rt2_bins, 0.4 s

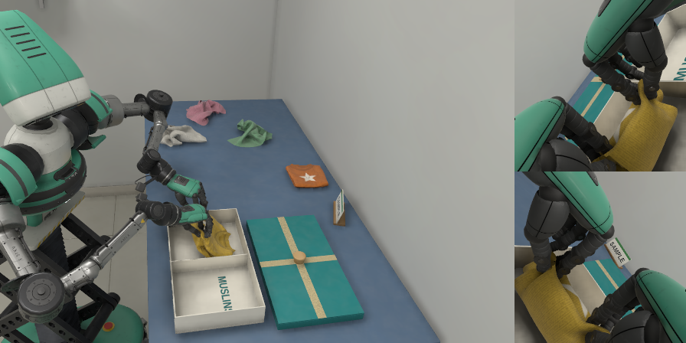R 489 62 104, 27 20 -94, 55 77 33, 1, tips 16 38 125, 22 53 127, 4 54 125, -13 47 121, -28 49 109. L 449 146 104, 32 7 -94, -94 14 -31, 2, tips 16 -37 124, 22 -54 127, 3 -54 126, -12 -43 119, -27 -49 109. Base. Camera 818 -976 990, -14 84 -52, 98 20 7

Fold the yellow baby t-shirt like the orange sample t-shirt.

0 140 134 154 128 128 128 255 128 128 128 128 128 128 128 128 128 128 128 128 128 128 128 141 134 153 128 127 128 255 128 128 128 128 128 128 128 128 128 128 128 128 128 128 128 128 128 128
